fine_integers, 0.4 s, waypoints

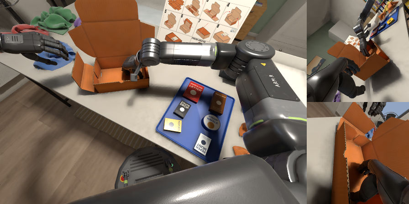R 548 -20 797, 15 -10 -98, 63 78 1, 68, tips 13 5 124, 20 88 125, 4 87 125, -13 89 122, -27 89 109. L 582 267 915, 29 -33 -90, -1 94 -35, 45, tips 15 -17 124, 21 -77 126, 4 -77 126, -12 -78 122, -28 -79 109. Base. Camera 142 -15 1246, 46 -14 -88, -22 -97 4
54753,-2007,79729,9907,27971,-737,6802,1299,489,12443,2009,8845,12470,382,8737,12527,-1258,8897,12160,-2727,8893,10927,58211,26708,91514,-874,28092,-5012,4469,1491,-1720,12448,2084,-7659,12564,436,-7718,12557,-1236,-7751,12177,-2758,-7947,10937,0,0,0

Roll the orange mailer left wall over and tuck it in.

54656,-2332,78420,9898,28035,-862,6594,1457,652,12484,2136,8730,12586,383,8758,12529,-1255,8902,12156,-2754,9032,10849,58486,26593,89064,-80,27993,-6820,4467,1497,-1663,12492,2084,-7653,12567,432,-7704,12511,-1238,-7732,12174,-2754,-7943,10936,0,4,0
